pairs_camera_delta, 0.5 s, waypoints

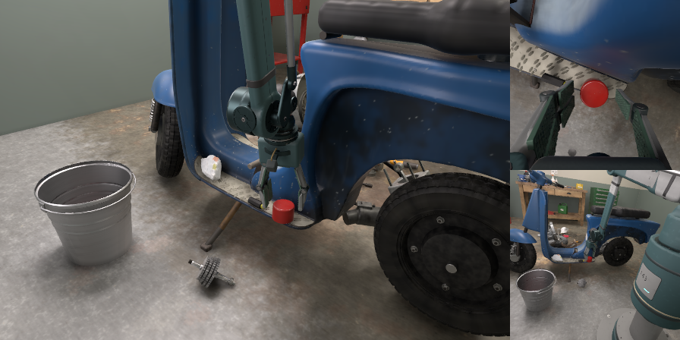R 84 86 1014, 8 83 55, 93 14 -35, 90. Camera 617, 2 -88 -47

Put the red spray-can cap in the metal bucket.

position x=-1 y=+26 z=+13 rotation rx=+0.0 ry=-0.1 rz=+0.0
